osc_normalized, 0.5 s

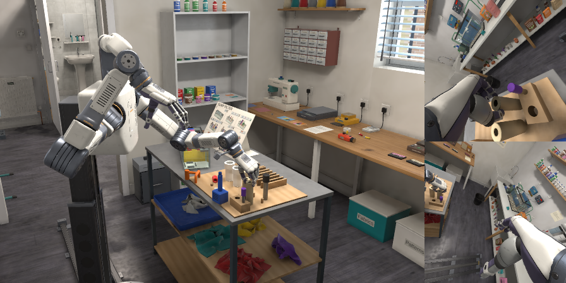R 320 -421 525, 0 0 -100, 100 0 0, 96, tips 15 -12 123, 21 106 124, 4 106 125, -13 107 122, -28 104 102. L 637 -2 125, 18 18 -97, -70 72 0, 17, tips 15 -23 124, 15 -65 125, 6 -44 71, -10 -40 63, -21 -39 58. Base. Camera 468 -1582 869, 0 95 -33, 100 0 -1

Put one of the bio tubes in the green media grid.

[0.000, 0.000, 0.000, 0.000, 0.000, 0.000, -1.00, 0.000, 0.000, 0.000, 0.000, 0.000, 0.000, 0.000, 0.000, 0.000, 0.000, 0.000, 0.000, 0.000, 0.000, 0.000, -0.025, 0.072, 0.568, -0.002, -0.002, -0.028, 0.97, 0.001, -0.008, 0.005, 0.001, 0.011, 0.004, 0.001, -0.001, -0.028, 0.001, -0.001, -0.022, -0.003, 0.000, -0.010, 0.000, 0.000, 0.000]
